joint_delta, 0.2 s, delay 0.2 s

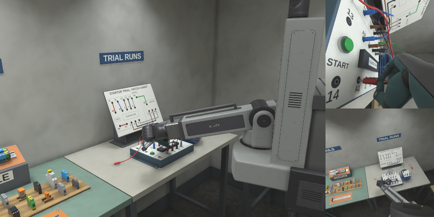R joints -12 76 48 -59 -98 59, 518 -79 88, -52 -49 -70, 55 -82 16, 0, tips 17 41 102, 20 52 103, 7 33 74, -8 29 67, -17 31 60. Torso joints 704. Base. Camera -24 1166 667, 41 -87 -26, -91 -42 -1

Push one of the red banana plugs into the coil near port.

R502490499504509510501t501505498i502493495m500500496r499500496l501500498 B500500500
